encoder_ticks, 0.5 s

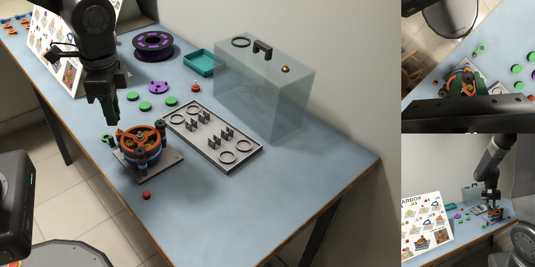R joints -18 18 113 0 49 -145, 390 40 116, 0 0 -100, 28 96 0, 25. Torso joints 458. Base. Camera 407 -542 567, 22 70 -68, 95 -31 -1
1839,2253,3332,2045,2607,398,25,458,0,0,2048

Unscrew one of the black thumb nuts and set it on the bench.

1710,2221,3370,2043,2602,1179,0,458,0,0,2048
